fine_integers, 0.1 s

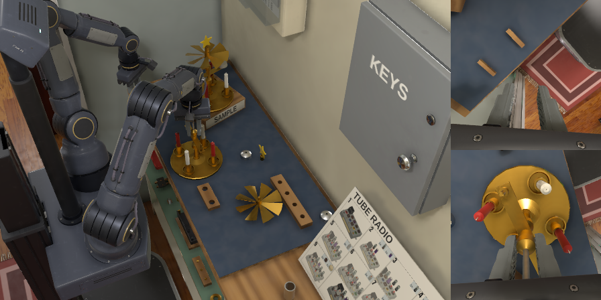R 408 98 151, 0 0 -100, -95 31 0, 21. L 295 381 137, -1 0 -100, -76 -65 1, 27. Base. Camera 34 -1103 1386, 26 64 -73, 92 -40 -3
40777,9762,15136,18418,-25446,-91,2084,29523,38093,13652,28482,-13174,-78,2676,0,0,0

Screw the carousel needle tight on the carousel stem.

40821,9749,15299,17939,-25759,-68,1275,29532,38078,13656,28484,-13177,-82,2676,3,4,0
